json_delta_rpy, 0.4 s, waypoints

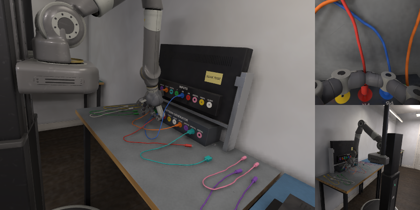R 512 188 44, 30 16 -94, -18 98 10, 0, tips 0 -14 159, 30 95 176, 0 4 161, -30 94 176. Base. Camera 93 -637 391, 43 85 -28, 90 -42 11

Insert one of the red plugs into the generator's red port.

{"arm": {"position": {"x": 3.5, "y": 2.8, "z": -2.0}, "thumb": {"thumb_x": 0.0, "thumb_y": 22.8, "thumb_z": -17.0}, "index": {"index_x": 0.0, "index_y": -0.8, "index_z": -0.2}, "middle": {"middle_x": 0.0, "middle_y": -33.1, "middle_z": -30.0}, "ring": {"ring_x": 0.0, "ring_y": 0.6, "ring_z": -0.2}}, "base": {"forward": -0.1, "left": 0.0, "turn_left": 0.0}}
